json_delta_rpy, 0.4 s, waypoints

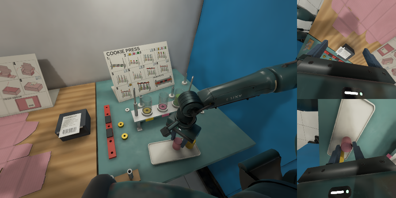R 316 -228 54, 0 0 -100, 88 47 0, 37. L 431 340 295, 0 0 -100, 88 48 0, 110. Base. Head -19 41. Camera 109 -27 511, 71 -24 -66, -33 -95 0

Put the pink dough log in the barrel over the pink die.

{"right": {"position": {"x": -0.1, "y": 0.5, "z": 0.6}, "rotation": {"roll": 0.0, "pitch": -0.1, "yaw": -0.4}, "grip": 0.29}, "left": {"position": {"x": -0.1, "y": -0.3, "z": 0.4}, "rotation": {"roll": 0.3, "pitch": -0.1, "yaw": -0.3}}, "base": {"forward": -0.6, "left": 0.8, "turn_left": 0.0}, "head": {"pan": -0.2, "tilt": 0.0}}
